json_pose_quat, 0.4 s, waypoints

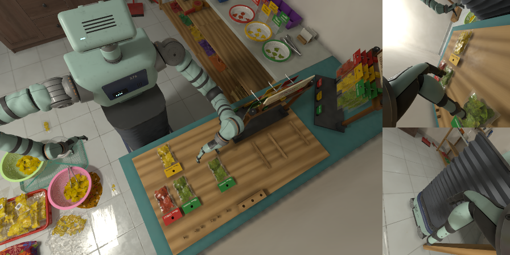R 63 -379 695, 1 0 -100, -50 87 -1, 81, tips 13 -10 103, 18 89 104, 3 90 105. L 520 176 898, 31 -8 -95, 16 99 -3, 81, tips 13 13 102, 18 -88 105, 3 -92 104. Base. Camera 663 -43 1749, -33 24 -91, 51 86 4
{"right": {"position": [0.063, -0.379, 0.695], "rotation": [0.004, -0.259, 0.966, -0.003], "gripper": 0.081, "thumb": [0.013, -0.010, 0.103], "index": [0.018, 0.089, 0.104], "middle": [0.003, 0.090, 0.105]}, "left": {"position": [0.520, 0.176, 0.898], "rotation": [0.159, 0.078, 0.984, -0.028], "gripper": 0.081, "thumb": [0.013, 0.013, 0.102], "index": [0.018, -0.088, 0.105], "middle": [0.003, -0.092, 0.104]}, "base": [0.000, 0.000, 0.000]}

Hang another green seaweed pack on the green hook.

{"left": {"position": [0.589, 0.203, 0.848], "rotation": [0.086, 0.018, 0.996, 0.000], "thumb": [0.013, 0.013, 0.103], "index": [0.018, -0.091, 0.103]}}
